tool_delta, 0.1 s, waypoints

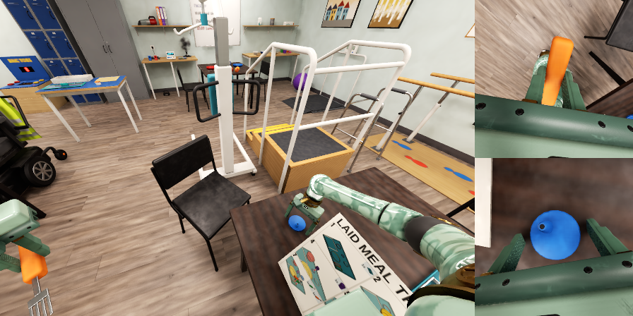R 261 660 346, -26 94 -22, -64 1 77, 95. L -413 355 114, -1 100 1, 64 0 77, 25. Base. Head -18 40. Camera 677, 0 64 77, 100 0 0

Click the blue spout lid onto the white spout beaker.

R500500500500500500494 L500499500500500500490 B500500500
